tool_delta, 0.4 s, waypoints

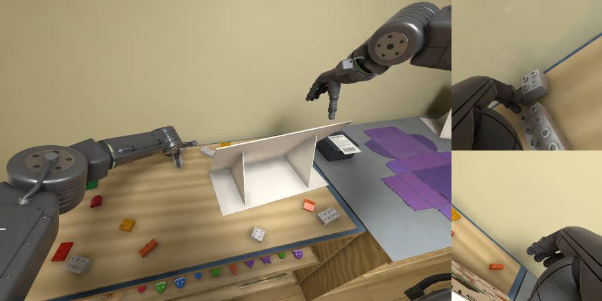R 250 234 427, 0 100 0, -20 0 98, 81, tips 13 -10 103, 18 89 104, 3 90 105, -11 90 102, -24 88 86. L -208 531 524, -1 100 0, 41 0 -91, 78, tips 13 6 104, 20 -85 105, 5 -84 105, -8 -34 55, -18 -33 50. Base. Head -12 43. Camera 568, 0 68 73, 100 0 0

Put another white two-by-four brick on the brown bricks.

R500500500 L501500502500500500500t500501500i500500500m500500500r500500500l501500499
